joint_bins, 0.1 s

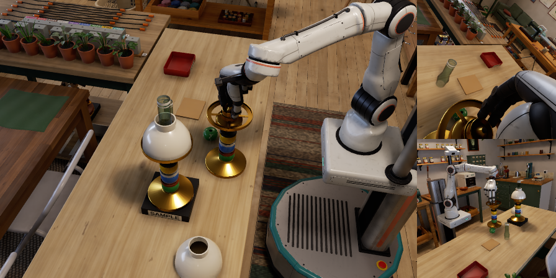R joints -37 8 92 -70 106 69, 540 193 266, 0 0 -100, 47 -88 0, 41, tips 21 35 176, 34 97 178, 9 96 178, -15 60 80, -31 60 72. Torso joints 439. Base. Camera 459 1119 1052, 11 -70 -71, -98 -18 2

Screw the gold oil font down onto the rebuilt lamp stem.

129 133 122 125 139 131 49 127 123 129 129 131 129 128 130 129 128 128 128 128 128 128 128 128 128 128
